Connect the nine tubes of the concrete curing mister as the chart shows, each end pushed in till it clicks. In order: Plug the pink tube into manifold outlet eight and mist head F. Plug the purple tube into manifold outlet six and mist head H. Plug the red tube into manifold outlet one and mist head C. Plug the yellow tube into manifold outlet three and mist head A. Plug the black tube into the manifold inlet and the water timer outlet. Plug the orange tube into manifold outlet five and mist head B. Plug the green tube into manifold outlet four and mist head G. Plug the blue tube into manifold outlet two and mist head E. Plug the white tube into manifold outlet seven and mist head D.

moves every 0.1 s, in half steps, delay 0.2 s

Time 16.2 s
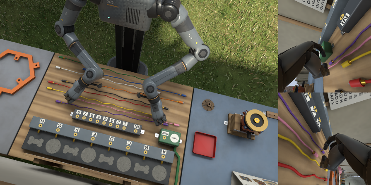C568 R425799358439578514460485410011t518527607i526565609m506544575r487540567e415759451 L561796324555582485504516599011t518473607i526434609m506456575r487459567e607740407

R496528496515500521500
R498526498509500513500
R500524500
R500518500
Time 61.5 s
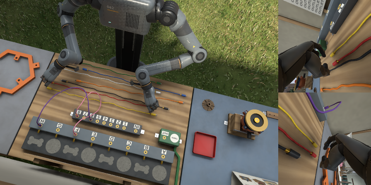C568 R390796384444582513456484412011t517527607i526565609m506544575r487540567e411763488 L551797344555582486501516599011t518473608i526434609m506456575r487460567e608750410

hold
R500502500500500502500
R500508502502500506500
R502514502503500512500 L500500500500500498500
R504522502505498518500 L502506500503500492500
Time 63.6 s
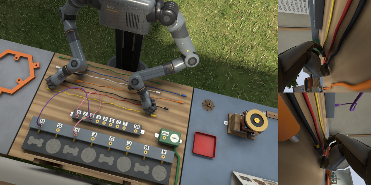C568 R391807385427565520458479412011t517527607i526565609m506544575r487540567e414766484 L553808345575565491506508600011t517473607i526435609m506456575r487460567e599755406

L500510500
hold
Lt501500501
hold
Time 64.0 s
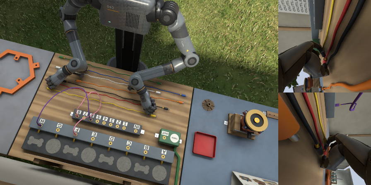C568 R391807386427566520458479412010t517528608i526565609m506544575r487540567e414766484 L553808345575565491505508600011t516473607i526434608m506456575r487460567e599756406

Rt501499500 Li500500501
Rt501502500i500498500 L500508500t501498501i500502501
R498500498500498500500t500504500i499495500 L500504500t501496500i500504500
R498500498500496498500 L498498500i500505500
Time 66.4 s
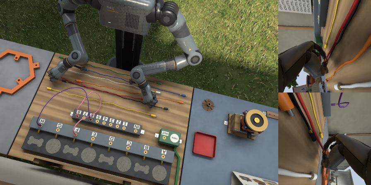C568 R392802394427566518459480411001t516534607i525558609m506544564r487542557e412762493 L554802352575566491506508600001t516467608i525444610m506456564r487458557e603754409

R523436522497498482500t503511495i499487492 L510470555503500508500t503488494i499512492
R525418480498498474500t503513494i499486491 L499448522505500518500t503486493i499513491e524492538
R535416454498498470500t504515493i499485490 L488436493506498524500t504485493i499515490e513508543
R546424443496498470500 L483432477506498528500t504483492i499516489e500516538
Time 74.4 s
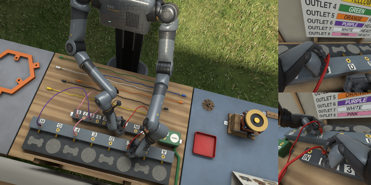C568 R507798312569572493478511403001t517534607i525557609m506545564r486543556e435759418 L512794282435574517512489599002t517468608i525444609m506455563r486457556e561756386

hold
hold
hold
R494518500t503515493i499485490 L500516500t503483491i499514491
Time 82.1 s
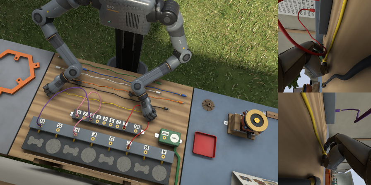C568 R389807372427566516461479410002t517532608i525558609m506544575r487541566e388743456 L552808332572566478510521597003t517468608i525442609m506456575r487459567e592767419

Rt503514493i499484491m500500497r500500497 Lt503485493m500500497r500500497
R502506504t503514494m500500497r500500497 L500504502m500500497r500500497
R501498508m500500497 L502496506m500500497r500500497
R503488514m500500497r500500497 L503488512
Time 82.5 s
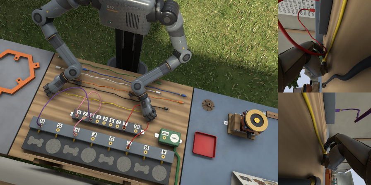C568 R389808372427566516461479410000t516534606i525558608m506544571r487541563e388743456 L552808332572566478510521597001t516466607i525442609m506456571r487459563e592767419

R504476528 L506476524i499516490m500500497r500499497
R511472545t503511495i499488492m500500497r500501497e484476525 L509472543t503490496i499512493m500500497
R517476573t503506497i500492495m500500497r500501497e483472539 L516474569t502493497i499509495m500500497r500499497
R524482594t503507497i499491495m500500497e485472551 L522480590t503492497i499510495m500500497r500499498
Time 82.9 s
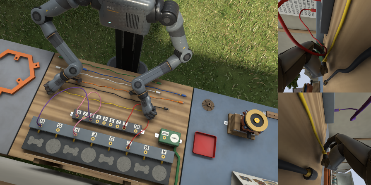C568 R390806375427566517461480410000t516534607i525558609m506544568r487541560e387741459 L553807334572566478511520597000t516466607i525443610m506456568r487459560e594767421

R525488604t503509496i499489493m500501498r500501499e486470555 L524486598t503490496i499511493m500499498
R525490602t503511495i499488492 L524490600t503488495i499513492
R523476584500500496500t503513494i499487491 L524490596500498500500t503486494i499514491r500499500e538472559
R518460559501498490500t503514493i499485490 L523484586t504485493i499516490e537470550
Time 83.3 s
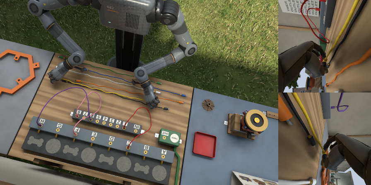C568 R394801394427566517461480410001t517533607i525557609m506544564r487542557e383735469 L557801352572566478511521597001t516467607i525443610m506456563r486458556e602764432

R514456525501498488500t503515493 L511476551502498506500t504483492i498517489e524480530
R510460497501498486500 L499470512503498510500i499517488
R509462481501498486500t503513494i499486491 L495468490503498512500t505485493i499515490
R511464479501498486500t503508497i499490494m500500499r500501499e494472504 L495468488503498512500t504490495i499512492
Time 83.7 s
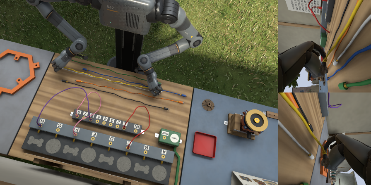C568 R399794407431571515462482409001t516534607i525557609m506545564r486542557e381725477 L561798370570568478510521597001t515466607i525443610m506455563r486457556e609758443

R515464481501496484500t503505498i500492495e508506537 L497466490503498512500t504493497i499509494
R521464479499496484500e535572572 L497464490503498514500
R524464477499496484500t502506498e568628589 L495464486503500516500
R518464473499496486500t502509496i499491494m500500501e603656577 L495464482503500516500
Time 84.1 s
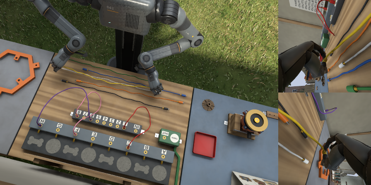C568 R401787403438577514462486409001t516533607i525557609m506545563r486543556e380721480 L560792368565574481507519598000t515466607i525443610m506455563r486457556e610757443

R516464471499498486500t502511496i499489493e629660546 L495464478501498516500
R524462464499496482500t502512495i499488492e640650497 L496458468503498520500
R541458449500494474500t503514494i499486491e614620439 L495450452504498526500
R556456434500492468500t503515493i499485490e567578398 L496446438506498532500
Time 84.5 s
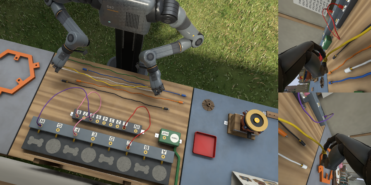C568 R406780399448584513463491408001t517533607i525557609m506545563r486543556e400751494 L558784365556581483504518598001t515467607i525443610m506455563r486457556e610757442

R563460426500492466500e536548382 L499450428506498534500
R567468424500492466500t503512495i499487492m500500499e530532384 L501456422506498534500t503491496
R569474424498492464500t502508497i499490494e533522390 L503464418506498534500t503490496i499511493
R569478424498492464500 L508470414506498534500t504488495i499513492
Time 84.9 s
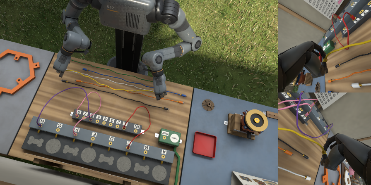C568 R416771387466593511466498406001t517533607i525557609m506545564r486543556e418770476 L557774354538592487499514599001t515467607i525444610m506455563r486457556e606761436

R571482426500492464500t503510496i499489493 L510476412506496534500t504486494i499514491
R571488424500492464500t503512495i499487492 L510482412506496536500t504485492i499515489
R571494424498494464500 L510488410506498536500t505483491i499517488
R571498424498494464500e520488443 L512492409504498534500
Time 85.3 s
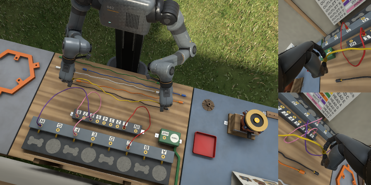C568 R434766369494599510474508404001t517533607i525557609m506545563r486543556e426773454 L557766333509599494493507600001t515467607i525444610m506455563r486457556e599764424

R571502424498492464500t503514494i499486491e497482452 L514498411504496534500
R569506426498492464500t504515493i499484489m500500501e495482458 L514504411506496534500
R569512426496494464500t504516493e500484462 L514508409506496534500
R571518424496494464500e500484466 L514512409506496534500
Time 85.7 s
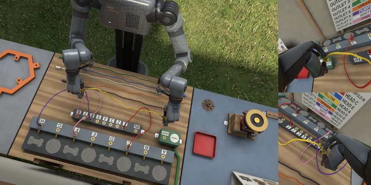C568 R450765352520597511482514403001t517533607i525557609m506545563r486543556e431771440 L559764314482598498490500600001t515466607i525444610m506455563r486457556e592764412

R571524426498492464500e492482467 L516520411506496534500
R567530428498494464500e502484468 L518526413506496534500
R565538430498494462500e502484470 L518532415506496534500
R565548432498494464500e500482472 L515542419504494534500
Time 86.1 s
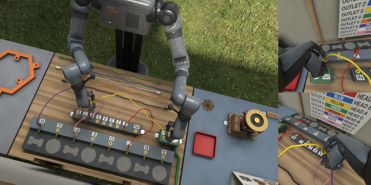C568 R467768336544589513493517402001t517534607i525557609m506545564r486543556e430767431 L560766295457590503490492599001t515466607i525444610m506455563r486457556e587759399

R558560438498496470500e502484474 L517554423504494530500
R547568449497498478500e505486478 L514562435505496522500
R532570464e501488484 L513562455501498510500
R517560479e501494492 L510556473
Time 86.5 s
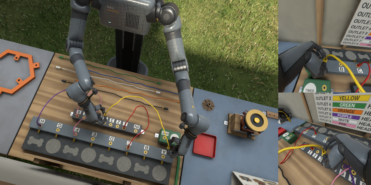C568 R482777322564575516503518402001t517534607i525557609m506545564r486543556e431763423 L562774277435576505490485598001t515466607i525444610m506455563r486457556e581751387

R505546492 L507546488
R500532500 L504530496
R500520502t503512495i499486491m500500499 L502518500t506485493i499516489
Rt502508497i499490494 L502508500t505489495i499512492
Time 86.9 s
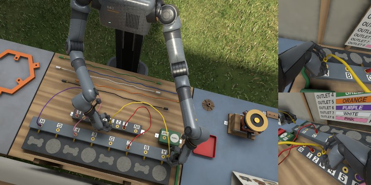C568 R487788316567572516504518402001t517534607i525557609m506545564r486543556e432761420 L563785270430572506491483598001t515466607i525444610m506455563r486457556e578744380

Rt502507497i499491494 Lt504493497i499509494
hold
hold
Lt503492497
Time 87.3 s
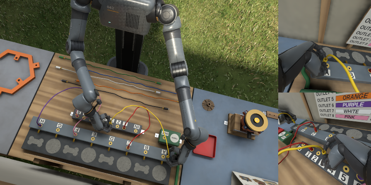C568 R488792316567572515504517402001t516533608i525557609m506545563r486543556e433761421 L564788270431572505490483598001t516467607i525444610m506455563r486457556e577744379

hold
hold
R498504502498500498500 L490506503500500502500
R498508502496500496500 L482510505502500506500
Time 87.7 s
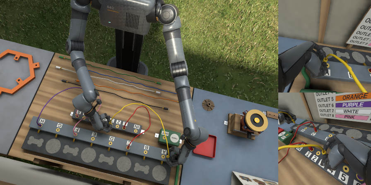C568 R487792316567572515504517402001t516533607i525557609m506545563r486543556e433761421 L564788270431573505490484598001t516467607i525444610m506455563r486457556e577744379

R498508502496500494500 L482512505502498506500
R500506502 L484510503500498506500
R500504502498500498500 L492508501500500504500
L498502500
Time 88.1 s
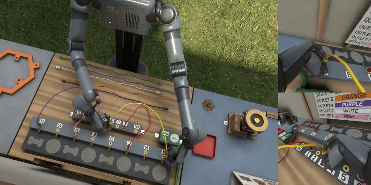C568 R487793316569571514504515401001t516533607i525557609m506545563r486543556e433762422 L561790271429570506490483598001t516467607i525444610m506455563r486457556e576745380

hold
hold
L498500502498500502500
R500500500 L496500502496500502500
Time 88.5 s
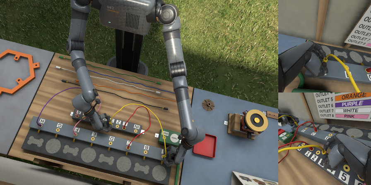C568 R487793316570570513504514401001t516533607i525557609m506545563r486543556e433763423 L560791271428569505491483598001t516467607i525444610m506455563r486457556e576745380

R502500500498500504500 L496502500
R502502500496500506500 L498506500
R502506502496500504500 L500508500
R500508502 L500506500
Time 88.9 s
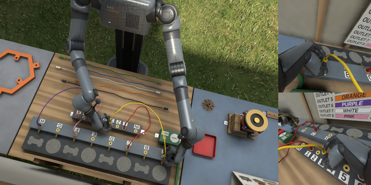C568 R487793316570571513504514401001t516533607i525557609m506545563r486543556e433763423 L559791271427569504491484598001t516467607i525444610m506455563r486457556e576746381

R500508500 L500506500
R500508500 L500508502
R500506500 L500508500t503491496
Rt503508497i499490494m500500501 L500508500500500500500t503489495i499511493
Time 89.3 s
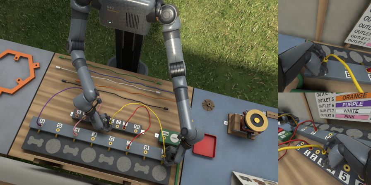C568 R487795316568572511504512401001t516533607i525557609m506545563r486543556e433763423 L559792271427569504491484598001t516467607i525444610m506455563r486457556e575746380

Rt503510497i499489493r500500501 Lt503488494i499512492
Rt503511496i499487492 Lt503486494i499514491
Rt504513495i499486491 Lt504484493i499515490
R500504500t504516492i499483488 Lt504481491i498518488
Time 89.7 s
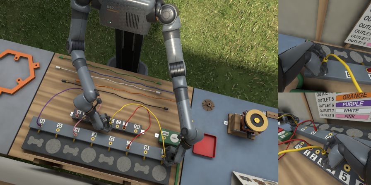C568 R488795316568572511504512401001t517533608i525557609m506545563r486543556e433763423 L559793271427569504491485598001t516467607i525444610m506455563r486457556e575746380

R500508500t505518491i499482487 L500510502i499518487
R500510500t504518491 L500512500500500498500t505481490
R498510500 L500514500t505481490
R498510500
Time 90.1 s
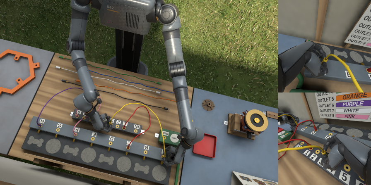C568 R488795316568572511504512401001t517533608i525557609m506545564r486543557e433763423 L559793271427569504491485598001t516467607i525444610m506455563r486457556e575746380

R498512500 L500514500
R500514500 L500516500
R500516500e492498499 L500518500
R498518500e490496499 L500522500
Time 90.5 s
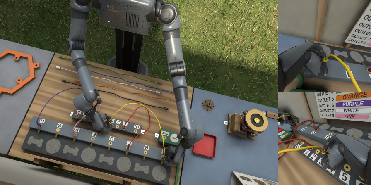C568 R488796316568572511504511401001t517533608i525557609m506545564r486543557e433763423 L559793271428569503490486598001t516467607i525444610m506455563r486457556e575746380

R498522500e496498500 L500526500
R498528500e498500502 L502530500502500496500
R498532500e494500500 L502534500503500490500
R498532500504500502500e494500502 L500534500501500484500
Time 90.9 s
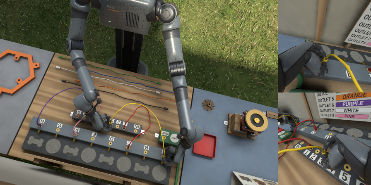C568 R488796316568572510504511401001t517533608i525557609m506545564r486543557e432762423 L559794271428569503490486599001t516467607i525444610m506455563r486457556e575745380

R498530500e498502502 L502534500501500484500
Re500504504 L502532500503500488500
R500522500 L502530500502500494500
hold
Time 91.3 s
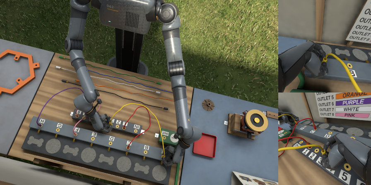C568 R487798316568573510504510401001t517533607i525557609m506545564r486543557e431762422 L559795271435576502489489599001t516467607i525444609m506455563r486457556e574747381

hold
hold
hold
hold
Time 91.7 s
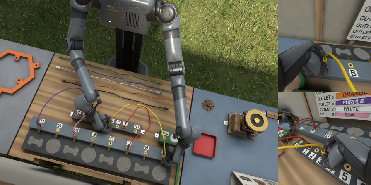C568 R487798316568573510504510401001t517533607i525557609m506545564r486543557e431762422 L560795271437577501489490599001t516467607i525444609m506455563r486457556e574748382

R500514500t503513494i499486491 L500520502t503486494i499513492
R500510500t501504499i500496498 L500512502t501496499i500504498
R500504500t500499500i500501500 L500506502t500501500i500499500
R500498502t500498500 L500498502t500502500
R498488500i500502500 L502490500t500503500i500498500
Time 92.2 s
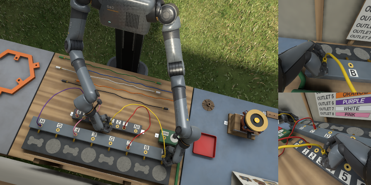C568 R487798316568573511504512401002t518533607i525558609m506545564r486543557e431762422 L560795271437577502489489599002t516467607i525444609m506455563r486457556e575749382

R494476500t500497500i500503500 L504480500t500503501i500498500
R488458499t500494501i501507500m500499502r500499502 L508462503t501506500i501492499m500501502r500501502
R482444503t500495500m500500506r500498505 L512450507500500498500t501505501m500501507r500502506
R469430510500502506500t500498500m500500506r500497507 L517438513499500492500t501502500m500502507r500503507
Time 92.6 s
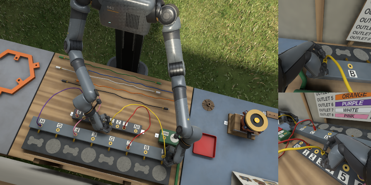C568 R486795316567573512504512401006t518530607i525561609m506545564r486543557e430762423 L560792271437577502489488599006t516471607i525441610m506455563r486457556e575749383

R459422519501504514500i500501500m500500506r500498507 L519432521499502486500t500499500m500501507r500502506
R452426533502508524500m500500505 L514434537497502478500m500500505r500501504
R447438545502510530500m500499504r500500503 L509442549496504472500t500499500m500499504r500500503
R444450555502510534500m500500503 L504454560496504470500
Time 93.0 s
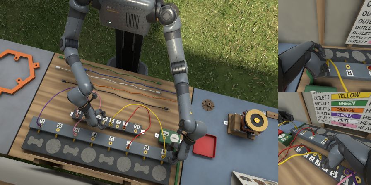C568 R479780319562578510500512401011t518527608i526566609m506544571r487540565e424760424 L564779274443582502489490599011t517473607i526434609m506457571r487460564e579750385

R442460558502510536500 L502464566496504468500
R440472562504510536500m500500501 L499476570496504468500i500501500
R440480564504510534500 L499484570496504470500
R440486566504510534500 L499492572496504470500
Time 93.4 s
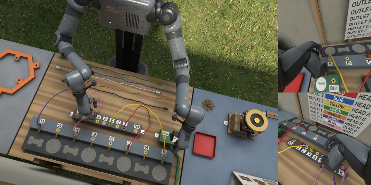C568 R466770330542591506489511401011t518527608i526566609m506544574r487540567e415758429 L566769287464593499489497599011t517473607i526434609m506456574r487460566e586756394

R439492568504510536500 L499496574496504468500
R439498568504510536500 L499502574496504468500
R439504568504512536500 L499506574496504468500
R439508568504512536500e461482544 L499512574496504470500
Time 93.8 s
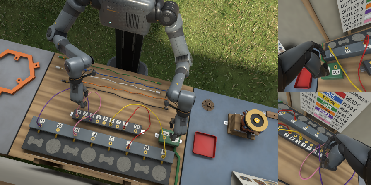C568 R454768343521598505479509403011t518527608i526566609m506544575r487540567e406756436 L567768300484599496490502600011t517473607i526435609m506456574r487460566e591761405

R439512568504510536500 L499516574498504470500
R440516566504510536500 L499520572498504468500
R440520564504510536500 L499524570496502468500e531498554
R440526564504512536500 L500530566496502468500
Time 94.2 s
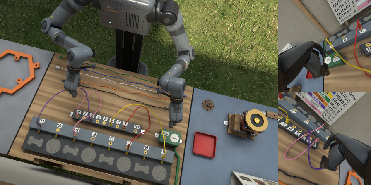C568 R438769359492600505468502405011t518527608i526566609m506544575r487540567e398753446 L568770318510599492495508599011t517473607i526435609m506456574r487460566e597763418

R442532564504512536500 L502536564496504468500
R444538561504510534500 L502540560496504470500
R444544557504510536500 L500546558496502470500
R448552553502512536500e488482535 L501554550496502468500
